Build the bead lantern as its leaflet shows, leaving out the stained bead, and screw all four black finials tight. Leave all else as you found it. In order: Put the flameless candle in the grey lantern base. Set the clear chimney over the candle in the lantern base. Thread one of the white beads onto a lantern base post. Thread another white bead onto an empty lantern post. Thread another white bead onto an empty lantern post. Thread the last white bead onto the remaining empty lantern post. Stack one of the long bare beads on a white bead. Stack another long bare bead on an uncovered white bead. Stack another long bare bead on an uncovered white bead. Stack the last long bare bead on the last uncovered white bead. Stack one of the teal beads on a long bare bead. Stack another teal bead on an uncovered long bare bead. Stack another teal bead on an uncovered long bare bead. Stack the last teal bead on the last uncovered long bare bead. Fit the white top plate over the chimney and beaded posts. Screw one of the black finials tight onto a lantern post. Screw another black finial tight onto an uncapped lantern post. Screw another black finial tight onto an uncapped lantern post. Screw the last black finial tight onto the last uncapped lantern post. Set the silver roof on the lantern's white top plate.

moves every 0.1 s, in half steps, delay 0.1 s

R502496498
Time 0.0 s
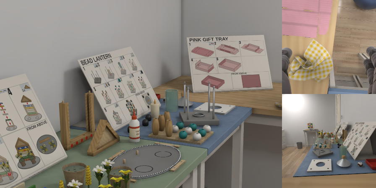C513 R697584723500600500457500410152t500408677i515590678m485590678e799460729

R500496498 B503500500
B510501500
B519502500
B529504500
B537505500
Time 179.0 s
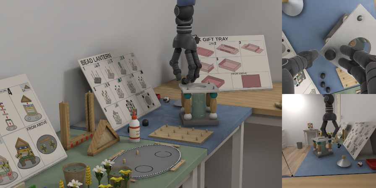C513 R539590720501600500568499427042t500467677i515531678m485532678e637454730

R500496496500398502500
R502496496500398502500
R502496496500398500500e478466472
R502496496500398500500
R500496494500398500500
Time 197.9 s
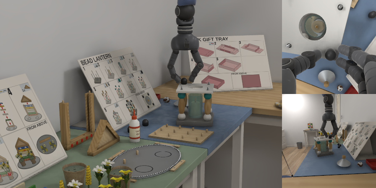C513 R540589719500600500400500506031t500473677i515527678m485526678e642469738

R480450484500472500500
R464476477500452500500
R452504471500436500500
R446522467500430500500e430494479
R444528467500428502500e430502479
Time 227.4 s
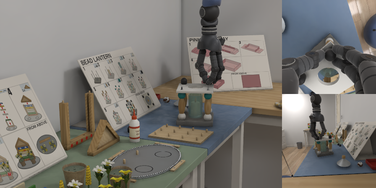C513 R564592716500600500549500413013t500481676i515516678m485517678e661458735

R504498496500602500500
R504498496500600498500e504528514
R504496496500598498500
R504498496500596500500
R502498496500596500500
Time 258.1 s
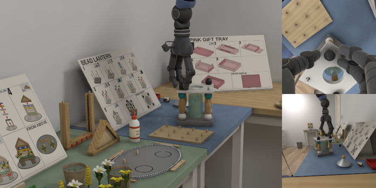C513 R535591694500600500458500591034t500472676i515528678m485528678e619431707

Rt500505500i500496500m500496500
Ri500496500m500496500
Rt500504500i500496500m500496500
Rt500504500i500496500m500496500
Rt500504500i500496500m500496500
Rt500499500i500496500m500496500
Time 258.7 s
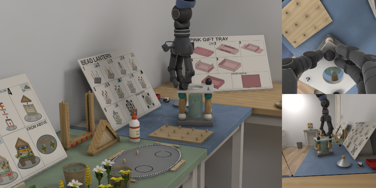C513 R535591694500600500458500591023t500477676i515522678m485523678e619431707

Rt500499500i500496500m500496500
Ri500496500m500496500
Ri500496500m500495500
Ri500496500m500501500
Ri500499500m500501500
Rt500506498i500497499m500496498
Rt500510497i500495498m500491497
Rt500507498i500496498m500494498
R502496498500526502500t500507498i500495498m500494498
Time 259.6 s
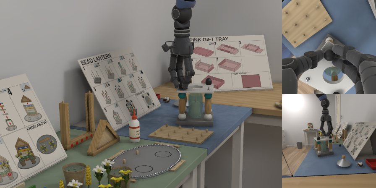C513 R535591694500600500458500591015t500479676i515516678m485517678e618431707

R500496498500566502500t500508497i500494498m500493498
R500496498500592500500t500509496i500493497m500492497
R500496500500598500500t500511496i500492497m500491497
R498496500500600500500t500513495i500491496m500489496
R500496500500600500500
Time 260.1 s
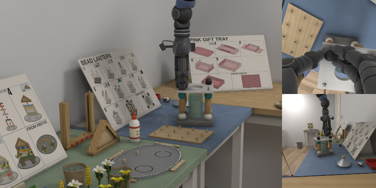C513 R535591695500600500515500599014t500479676i515515677m485517678e621436713

R500496500502600500500i500491497
R500496500502600500500
R500496500500600500500
R500496500500600500500
R500496502502600500500
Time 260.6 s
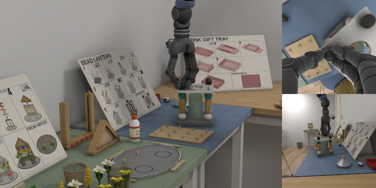C513 R535591695500600500588500548014t500480676i515515677m485517678e624444720

R502496502502600500500
R502496500500600500500
R504496500500600500500
R504496500500600498500
R504498500500600498500
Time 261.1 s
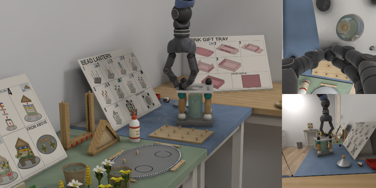C513 R535591696500600500591500459014t500480676i515515677m485517678e627452726

R504496498502600500500
R506496498502600500500
R506498498500600500500
R506498498500600500500
R506496498500600500500
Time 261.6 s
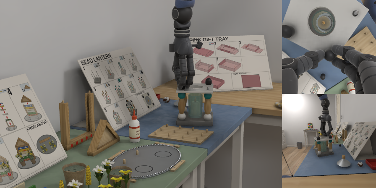C513 R535591696500600500513500401014t500480676i515515677m485517678e629460731

R506496498500598498500
R504498496500600498500
R504498496500602500500
R504496496500600500500
R504496496500596500500
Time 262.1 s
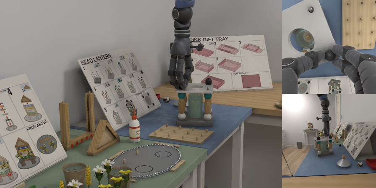C513 R535591695500600500429500430014t500480676i515515678m485517678e630466734

R504498494500596498500e498528512
R504498494500596500500
R504498494500596500500
R502496494500596500500
R502498496500596498500
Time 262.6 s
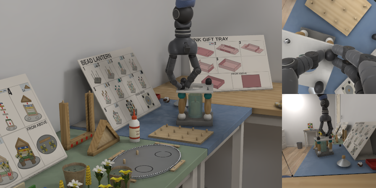C513 R535591695500600500401500511013t500480676i515515678m485518678e630471736

R502498496500574500500
R502496496500536500500
R504496496500510500500
hold
hold
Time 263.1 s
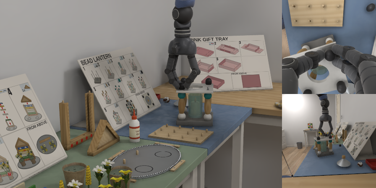C513 R535591695500600500414500551013t500480676i515515678m485517678e630472737

Rt500506498i500495498m500494498
Rt500501500i500499500m500499500
Rt500498500i500501500m500501500
Rt500497500i500502500m500502500
Rt500496500i500503500m500503500
R502498498t500492500i500511500m500508500
Rt500490500i500516499m500513499
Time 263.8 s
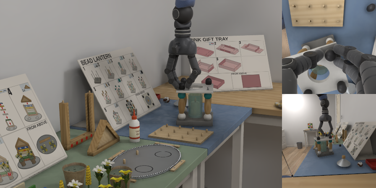C513 R535591694500600500414500551021t500477676i515519678m485521678e630472737

hold
Ri500506500m500506500
hold
R502494498500480500500m500499501e498480492
R502490500500442500500m500499500e498460484
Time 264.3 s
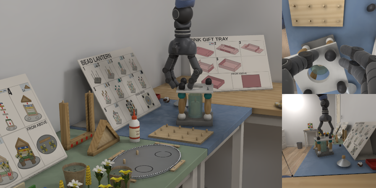C513 R535592695500600500413500550042t500468676i515532678m485533678e630472737

R502486500500414500500e498464484
R502490500500402500500e500478490
R502496502500400500500e498484492
R502498504500400500500
R502496500500400502500
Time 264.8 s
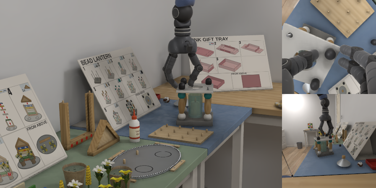C513 R535590696500600500407500463042t500467676i515532678m485532678e629462732

R502496500500400500500
R502496500500400500500
R502496500500400500500
R500496498500402500500
R500496500500404500500
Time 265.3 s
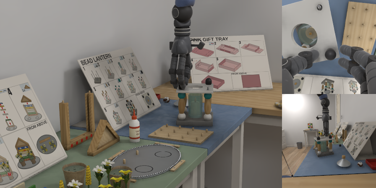C513 R535590696500600500465500406042t500467676i515532678m485532678e629457729

R500496500500406502500e498500498
R500496500500410502500
R500498500500408500500
R500496498500404500500
R500496494500400500500
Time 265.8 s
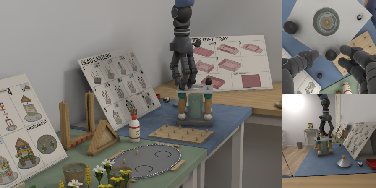C513 R535590696500600500549500413042t500467676i515532678m485532678e627452726

R500496496500400500500
R500496498500400500500
R500496496498400502500
R502496496500402502500
R502496496500400500500
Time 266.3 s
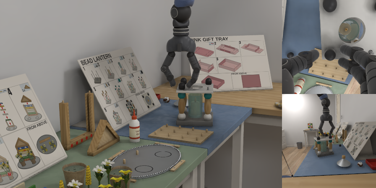C513 R534590696500600500599500486042t500467676i515532678m485532678e625445721

R502498496500400500500
R502498494500402500500
R504496496500400502500
R502496496498400502500
R504496496498402500500
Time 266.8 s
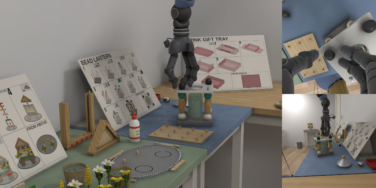C513 R534590695500600500571500571042t500467676i515532678m485532678e622437714

R504496496500402500500
R504496496500400500500
R504498496500400502500
R504502498500400502500
R504504500500416500500
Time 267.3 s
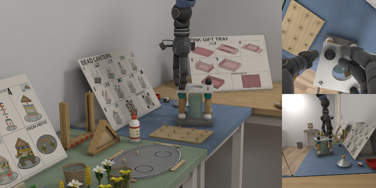C513 R535591695500600500487500599042t500467676i515532678m485532678e619430706

R502502498500452500500
R502498498
hold
hold
Rt500504500i500495500m500495500
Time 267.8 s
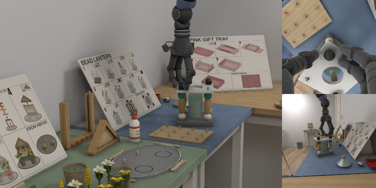C513 R535591695500600500458500591042t500467676i515532678m485532678e617428703

hold
hold
Rt500504500i500495500m500495500
Ri500496500m500495500
Rt500504500i500495500m500495500
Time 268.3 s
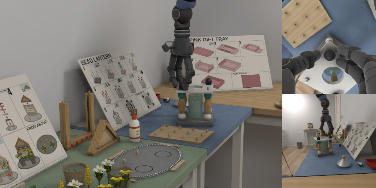C513 R535591695500600500458500591029t500473676i515525678m485525678e617428703

Rt500504500i500495500m500495500
Ri500496500m500495500
Rt500504500i500495500m500495500
Ri500495500m500495500
Rt500504500m500495500
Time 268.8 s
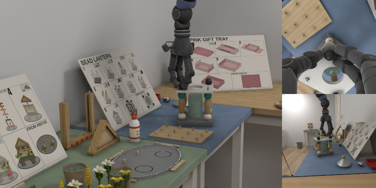C513 R535591695500600500458500591019t500478676i515519678m485519678e617428703

Rt500498500i500495500m500500499
Rt500501499i500499499m500498499
Rt500507498i500495498m500494498
Rt500511496i500494497m500492497
Rt500510497
R502496498500516500500i500493498e494506504
R500496498500554500500m500493498
R498496498500588500500
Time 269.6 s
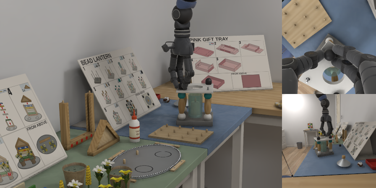C513 R535592695500600500462500593014t500479676i515516678m485516677e617428703

R498496500500602500500t500509497
R498496500500604500500t500511496i500491497m500491497
R498496500502602500500t500513495i500491496m500490496
R498496500502604500500i500491496
R498496500502604500500
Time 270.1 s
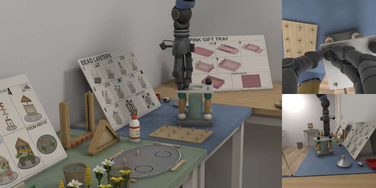C513 R534592695500600500547500588014t500479676i515516678m485516678e620435712

R500496502500602500500
R500496502500604500500
R502496502500604500500
R502496502502604500500
R504496502502602500500
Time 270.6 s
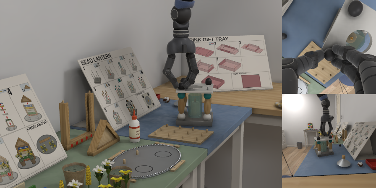C513 R534592695500600499599500513014t500480676i515516677m485516678e624444720

R504496500502600498500
R506496500500598498500
R506496500500598500500
R506496500500598500500
R508496500500600498500
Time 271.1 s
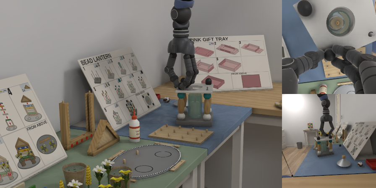C513 R534592696500600500571500429014t500480676i515516677m485516678e626451726

R508498498502598498500
R506498498502600500500
R506498498500598500500
R508496498500598498500
R508496496500598498500
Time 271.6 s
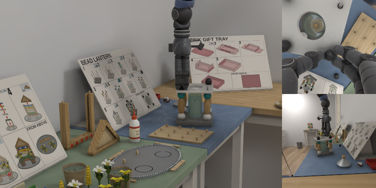C513 R535592696499600500488500401014t500480676i515516677m485516678e629459730

R506498494500600500500
R506498496500598500500
R504496496500598500500
R504496496500598498500
R502496496500598498500
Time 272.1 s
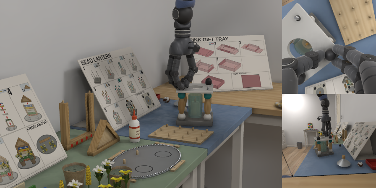C513 R535592696500600500414499449014t500481676i515516677m485517678e630465734

R502496496500600500500
R502496496500600500500
R500496496500598500500
R500496496500572500500
R500496496500534500500
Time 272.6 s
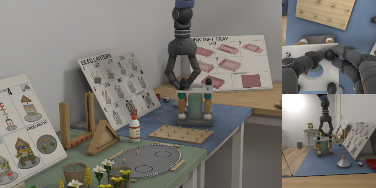C513 R535592695500600500407500536014t500480676i515516677m485516678e630469735

hold
R502496498t500510496i500492497m500491497
R502496498500500500500t500511496i500491497
Rt500505498i500496499m500495499
Rt500499500i500501500m500501500
Rt500498500i500502500m500502500
Rt500498500i500503500m500503500
Rt500497500i500504500m500504500
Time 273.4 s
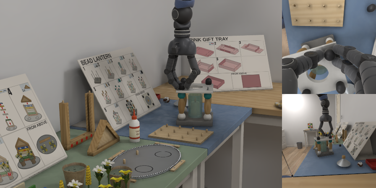C513 R535592695500600500413500550017t500478676i515518678m485518678e629469736

Rt500491500i500511500m500511500
Rt500489500i500512500m500513500
Rt500492500m500510500
hold
hold
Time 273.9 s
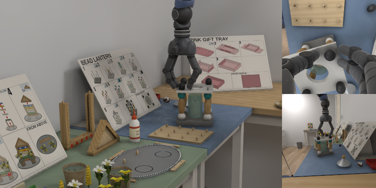C513 R535592695500600500413500550041t500467676i515530678m485531678e630469736

R502494498500476500500
R502490498500436500500
R502488498500410502500
R504490498500402502500
R504496500500400500500
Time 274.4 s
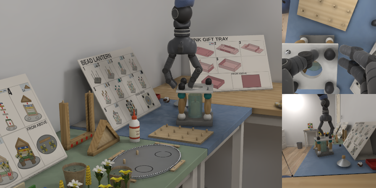C513 R535591695500600500401500514042t500467676i515531678m485532678e630467735

R502498500500402500500e494490494
R502498500500402500500
R502496500500402502500
R502494500500402502500
R502496500500402500500
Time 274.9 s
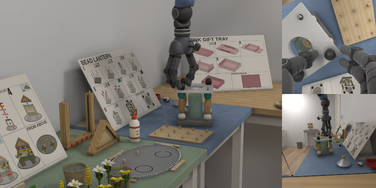C513 R535591695500600499429500430042t500467676i515531678m485532678e629462732

R500496500500402500500
R500498500502402500500
R500496498500402502500
R500496498500402500500
R500496500500400500500
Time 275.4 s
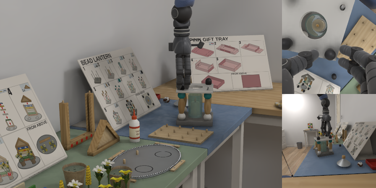C513 R535591696500600500511500401042t500467676i515531678m485532678e628455728

R500496498500402502500
R500496498500402502500
R500496496500402500500
R500496496500402500500
R500496496500400502500
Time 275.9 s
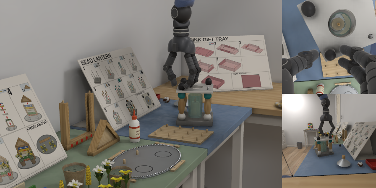C513 R534591696501600500585500448042t500467676i515531678m485532678e625448723

R502496498500400502500
R502496496500400500500
R502496496500398500500
R502496494500396500500
R502496496498398500500
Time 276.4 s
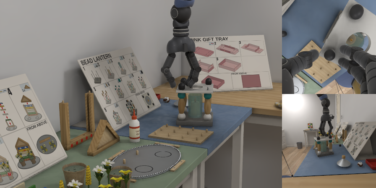C513 R534591695500600500593500537042t500467676i515531678m485532678e622441717

R504498496498398500500
R504496496500398502500
R504496496500398502500
R504496496500398500500
R504502498500398500500
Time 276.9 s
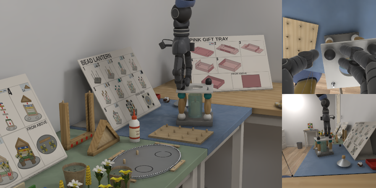C513 R534591695500600500515500599042t500467676i515531678m485532678e619432708

R504504498500402500500
R504504498498436500500
R502498498498474502500
R504498500500496502500
R504496498
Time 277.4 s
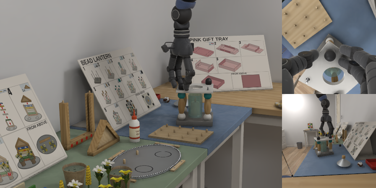C513 R534592695500600500458500591042t500467676i515531678m485532678e617429704

Rt500502500i500497500m500497500
Rt500504500i500496500m500495500
Ri500496500
Rt500504500i500496500m500495500
Rt500504500i500496500m500495500
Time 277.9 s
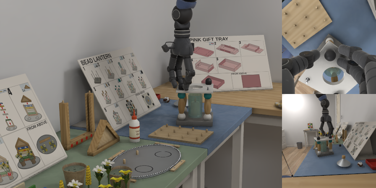C513 R535592694500600500459500591035t500470676i515528678m485528678e617429704

Ri500496500m500495500
Rt500504500i500496500m500495500
Ri500496500m500495500
Rt500503500i500496500m500495500
Rt500503500i500496500m500495500
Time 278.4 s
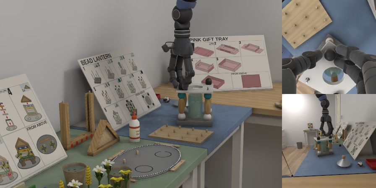C513 R535592695500600500459500591024t500476676i515523678m485521678e617429704

Rt500503500i500496500m500495500
Rt500503501i500496501m500501500
Rt500503501i500496501
Rt500499500i500500499m500498499
Rt500508497i500494497m500490497
Rt500516492i500487494m500483494
R502496498500504500500t500518492i500486495m500483494
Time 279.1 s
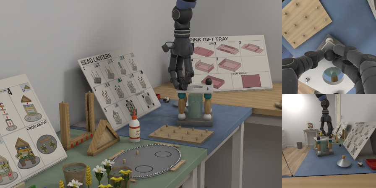C513 R535592695500600500459500591016t500480676i515517678m485518678e617429704

R500496498500536500500
R500496498500576500500t500517493i500487495
R498496500500596500500t500519492i500486495m500484494
R498496500500600500500t500522490i500484494m500482493
R498496500500600500500t500525489i500483493m500480492
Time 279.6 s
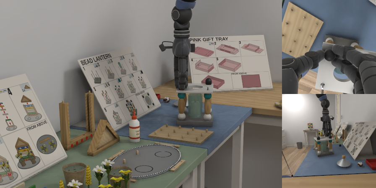C513 R534592695500600500512500599013t500480676i515515677m485516678e619433709

R498496500500600500500t500525488
R500496500500600500500e504530524
R500496500500600500500
R500496502502600500500
R502496502500600500500
